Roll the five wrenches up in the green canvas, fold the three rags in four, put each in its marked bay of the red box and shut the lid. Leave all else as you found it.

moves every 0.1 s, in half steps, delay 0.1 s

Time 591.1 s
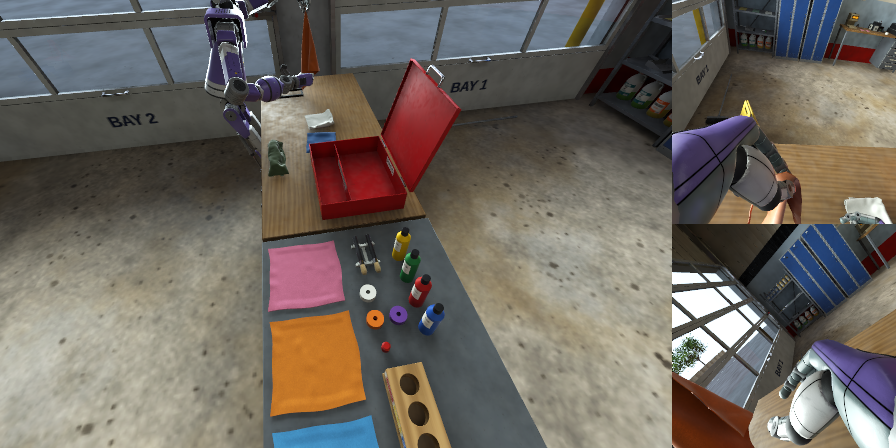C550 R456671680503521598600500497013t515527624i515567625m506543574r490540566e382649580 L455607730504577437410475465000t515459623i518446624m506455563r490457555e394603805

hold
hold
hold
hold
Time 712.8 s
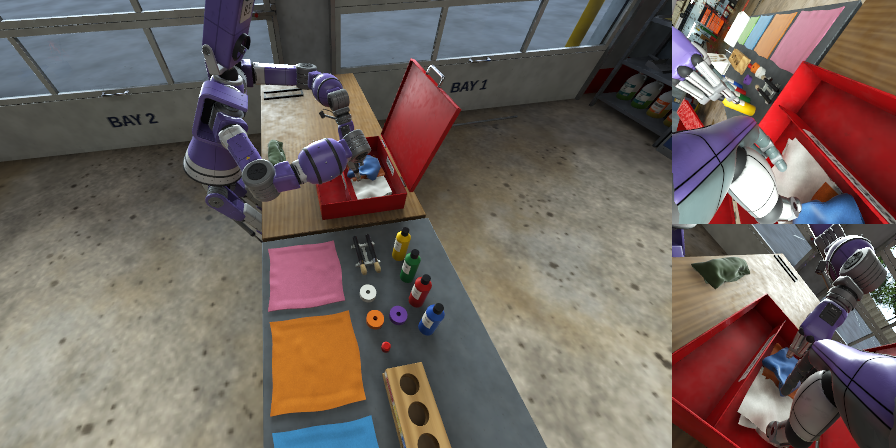C550 R517667452524597504482500598022t515521624i515573626m507543574r490540566e446633403 L513680497529594517492485599020t515478624i515428625m507456574r490460566e465632577

Rt500472498i500527497
Rt501478497i501520497
hold
hold
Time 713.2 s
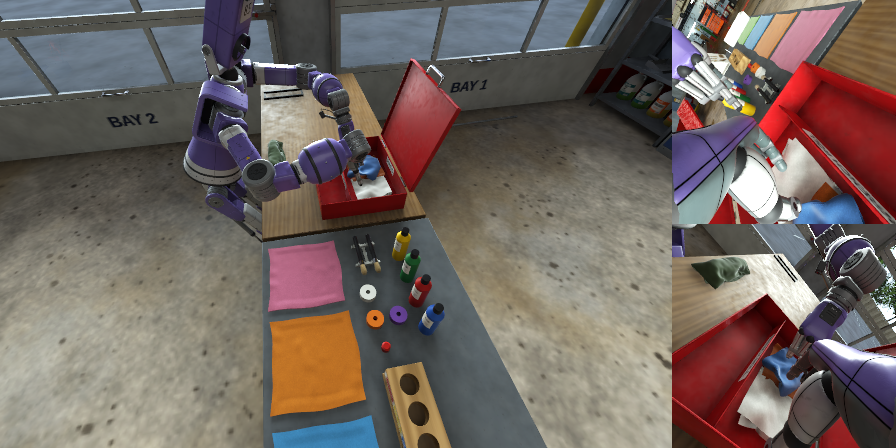C550 R517667452524597504482500598066t515492624i515603625m507543574r490540566e446633403 L513680497529594517492485599020t515478624i515428625m507456574r490460566e465632577

Rt500499500
R501500502t500501500i500498500 L499500503
R506510513507500503500t500505501i500495501 L494494518497490502500
R511522531513500511500t500508502i500494501 L487486536493478504500
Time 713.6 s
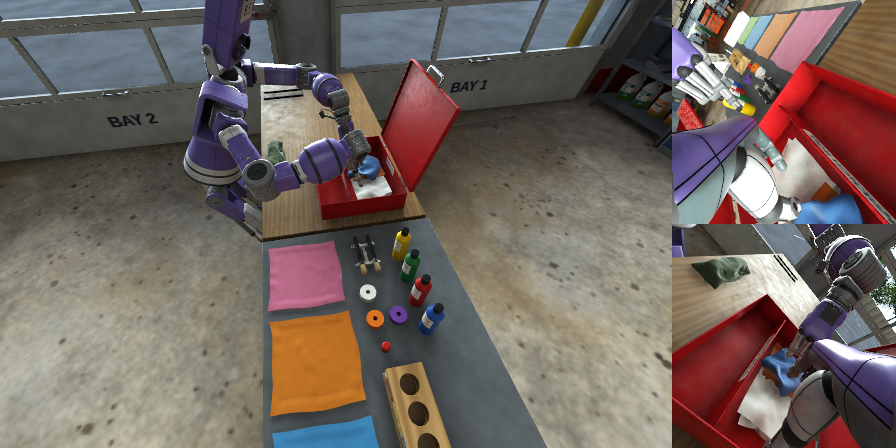C550 R517667452524597505482500598069t515488623i515601625m507543574r490540566e446633403 L513680497529594517491485599020t515478624i515428625m507456574r490460566e465632578

R515528540517498513500t500512501i500493499 L482482548491472505500
R515530540517498513500t500512501i500495499 L482482551491472505500
R514530538519500512500i500496498 L482482548491472505500
R514530538519500512500t500504497i500494490 L481484546492470507500
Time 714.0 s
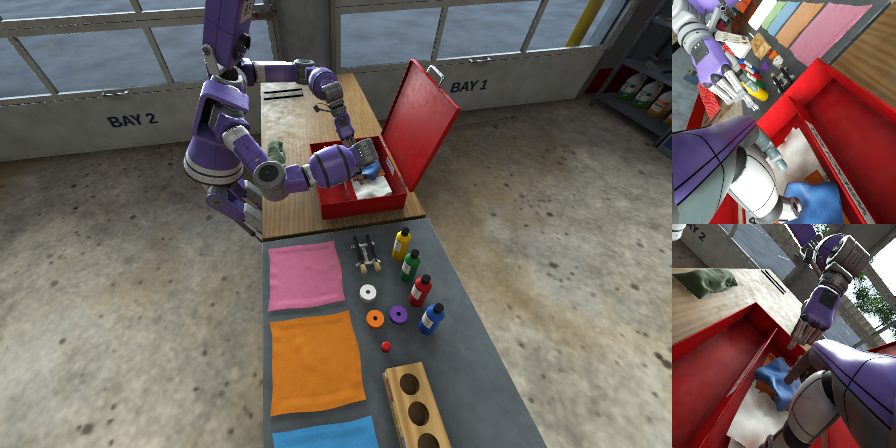C550 R520674461514597517482486597049t516502625i516590626m507543574r490540566e451638407 L509676508522596515472491595020t515478624i515428625m507456574r490460566e462632589

R515528540517498513500t500507491i500489483 L481484549494472506500e481490549
R515528540517498513500t500511483i501490484 L483484550493472504500e479488550
R512530539515500510500t500509485i500497492 L491492547493470504500
R509532539511500507500t500506491i500497498 L498502543493470504500
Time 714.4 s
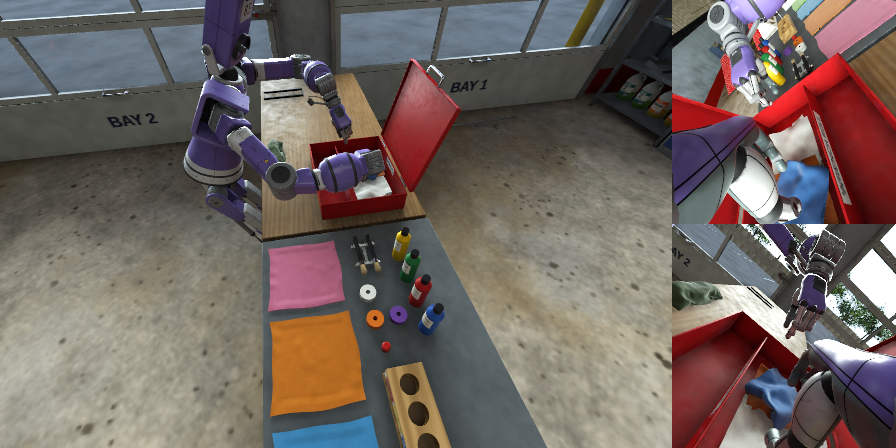C550 R522680470504595530483471594032t516514613i516577609m507543574r490540566e457644414 L505673518516598514451495587020t515478624i515428625m507456574r490460566e458631600

R511532538510498505500i500497499 L501506541495470503500
R511532538509498506500t500501500i500501500 L503510540495470503500
R512532539509498506500t500504499i501496499r500500499 L504510542495468503500
R510532540509498504500t500502499i500499500r500500501 L501510541496468500500
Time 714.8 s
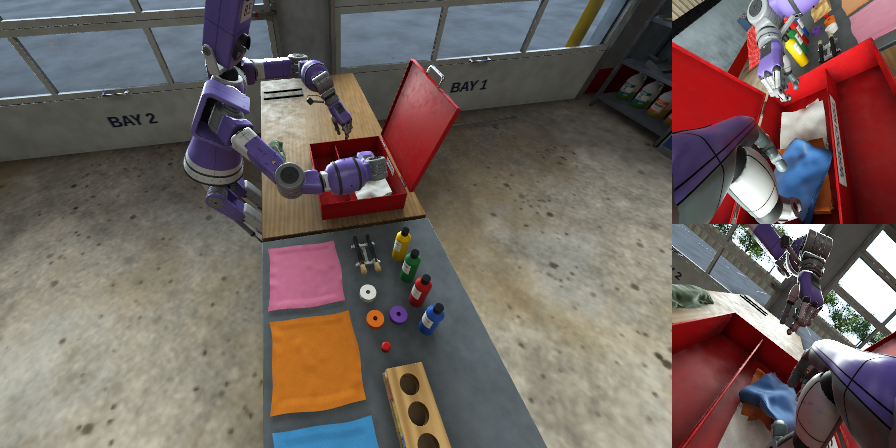C550 R524687479499593538483463591028t516517607i516576608m507543574r490540566e461649421 L505675527510599512432498573020t515478624i515428625m507456574r490460566e453632607

R509532539509498504500t500503499i500496499r500500499 L501510541496470500500
R509532539509498506500t500500499i500501500r500500501 L502508543495470503500
R510532540509498506500t500499500i500501500 L504508542495468503500
R509532539509498506500t500499500 L503510540496470500500
